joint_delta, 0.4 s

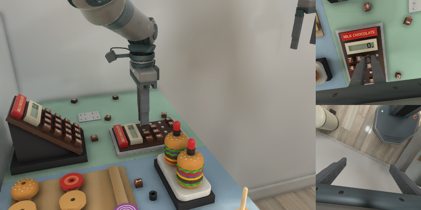R joints 97 -23 144 144 -48 -57 -130, 317 -307 201, 0 0 -100, 0 100 0, 128. L joints 27 67 -69 115 -128 67 123, 382 404 59, 0 0 -100, 95 -32 -1, 17. Torso joints 945. Base. Camera -257 807 460, 74 -52 -43, -58 -81 0

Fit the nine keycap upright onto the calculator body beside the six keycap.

L492497500491495488505483 B500500500
